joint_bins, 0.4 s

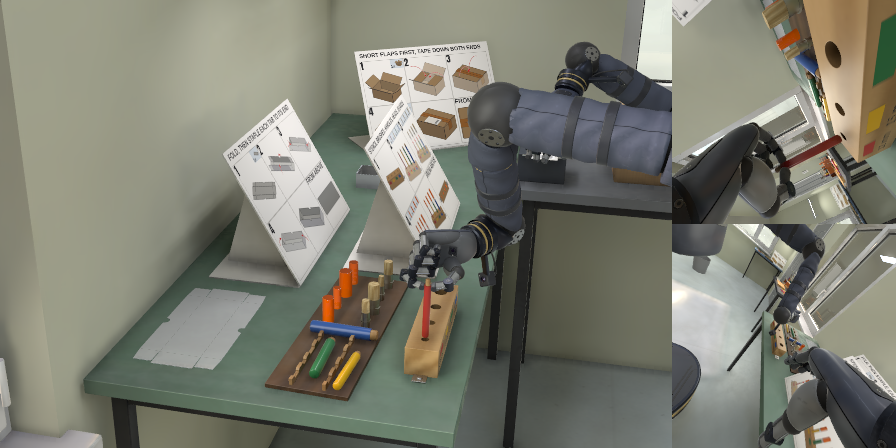R joints -4 59 22 121 107 -87 -46, 370 -301 1023, 6 20 -98, 28 94 21, 96, tips 15 -12 123, 21 106 124, 4 106 125, -13 107 122, -28 104 102. L joints 98 0 -144 98 61 -114 79, 496 227 947, -9 98 -17, -99 -10 -3, 1, tips 18 -34 106, 19 -56 108, 6 -45 65, -11 -42 57, -22 -41 52. Torso joints 711. Base. Camera 175 1544 1618, 31 -87 -38, -94 -34 0

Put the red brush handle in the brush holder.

128 128 128 128 128 128 128 255 128 128 128 128 128 128 128 128 128 128 128 128 128 128 128 124 129 127 126 126 130 130 0 128 128 128 128 128 128 128 128 128 128 128 128 128 128 128 128 128 128 128
